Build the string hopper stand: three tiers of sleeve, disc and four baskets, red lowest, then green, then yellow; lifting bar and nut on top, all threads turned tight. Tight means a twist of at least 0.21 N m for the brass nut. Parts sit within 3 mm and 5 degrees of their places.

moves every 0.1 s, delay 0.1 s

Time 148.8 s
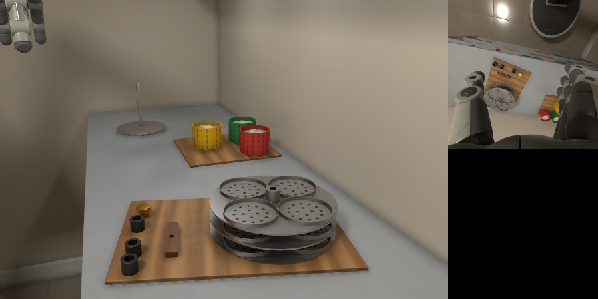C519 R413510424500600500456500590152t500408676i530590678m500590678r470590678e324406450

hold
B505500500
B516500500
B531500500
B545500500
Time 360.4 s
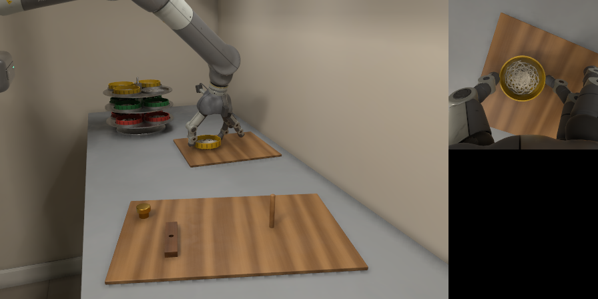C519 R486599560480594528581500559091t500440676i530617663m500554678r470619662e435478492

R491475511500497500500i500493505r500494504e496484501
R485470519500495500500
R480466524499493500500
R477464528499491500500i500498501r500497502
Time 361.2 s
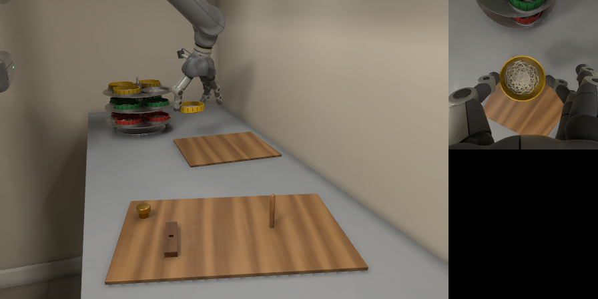C519 R470571579475594523568500574091t500440676i530608670m500554678r470609669e428460499

R472469530500490500500
R470471530500490500500e491488515
R468475530500490501500
R466481531500491501500
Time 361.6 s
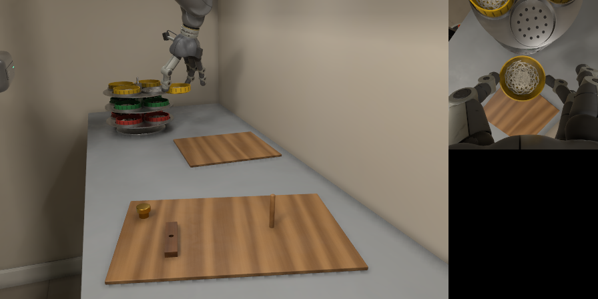C519 R458558592472594519555500583091t500440676i530608670m500554678r470608669e424453506

R464487531500491500500
R464495531500492500500
R467501529500494500500
R476505522500496501500
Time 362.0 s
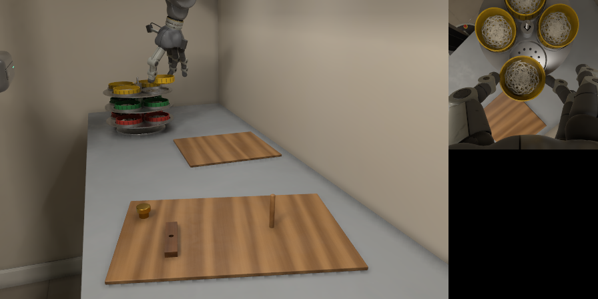C519 R442554606470594515544500590091t500440676i530608670m500554678r470608669e419450515

R485506515
R493504508501499500500
hold
hold
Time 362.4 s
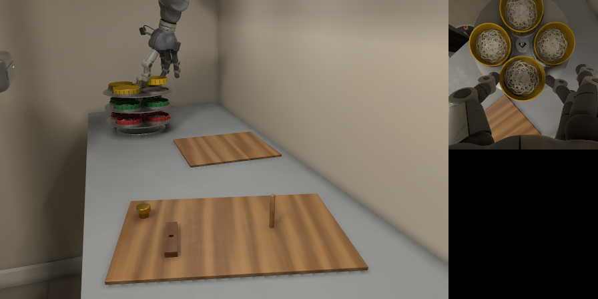C519 R436556612469594514541500591091t500440676i530608670m500554678r470608669e418452520

hold
hold
R500506500
R500512500500500501500
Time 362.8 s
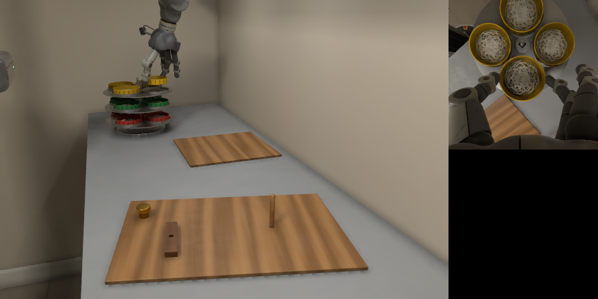C519 R436556612469594514541500591091t500440676i530608669m500554678r470608669e418452520

R500514501
R501511501
R500508500
R499506499
